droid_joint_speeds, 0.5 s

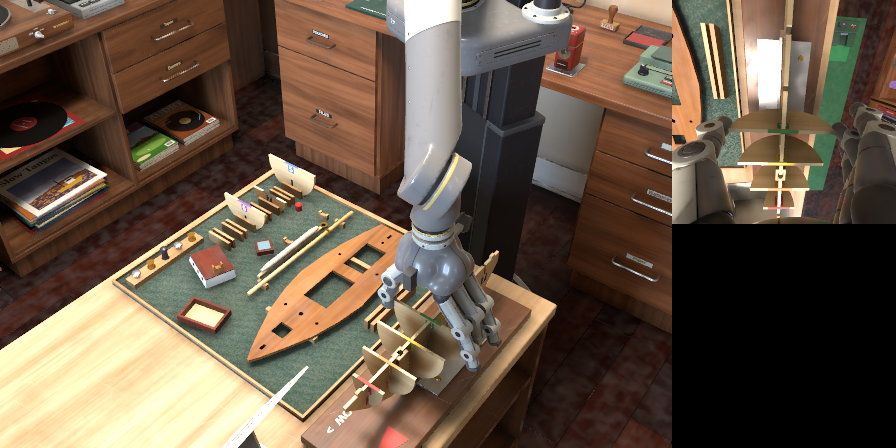R joints -48 58 10 78 -21 52 -68, 419 533 955, -5 2 -100, -38 92 4, 137, tips 0 -83 176, 30 94 177, 0 78 178, -30 95 176. Torso joints 926. Base. Camera 888 1158 1806, -34 -69 -64, -89 46 -2

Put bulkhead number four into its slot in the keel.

[0.00, -0.05, 0.01, 0.02, -0.01, 0.04, -0.01, 0.00, 0.000, -0.018, 0.001, 0.000, 0.033, -0.017, 0.000, 0.023, 0.001, 0.000, 0.035, -0.020, 0.000, 0.000, 0.000, 0.000]
